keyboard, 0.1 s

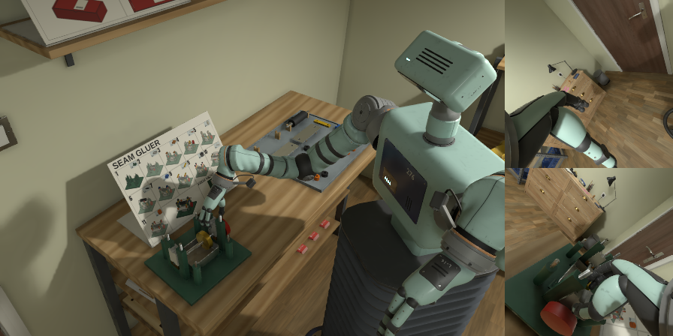R -117 876 877, -1 100 -1, -67 -2 -74, 36, tips 13 15 104, 18 63 106, 3 64 106. L 221 517 327, 0 100 0, 84 0 55, 81, tips 13 10 103, 18 -89 104, 3 -90 105. Base. Camera 992, 0 61 79, 100 0 0

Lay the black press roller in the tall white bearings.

R> r17 w1 z16 thumb 0 -4 0 index 0 4 0 middle 0 4 0
